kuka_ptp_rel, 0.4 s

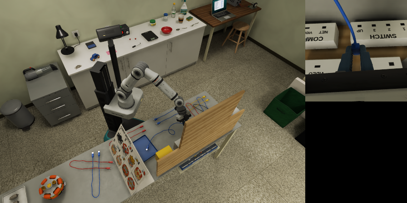R joints 9 24 102 -40 27 59, 675 -168 196, 46 -38 -80, 60 80 -2, 14. Torso joints 420. Base. Camera 675 -973 1481, -21 59 -78, 95 33 -1

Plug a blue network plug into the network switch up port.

PTP_REL {A1 -0.46, A2 8.07, A3 -1.05, A4 -9.50, A5 -3.54, A6 13.64}
GRIP(0.0)
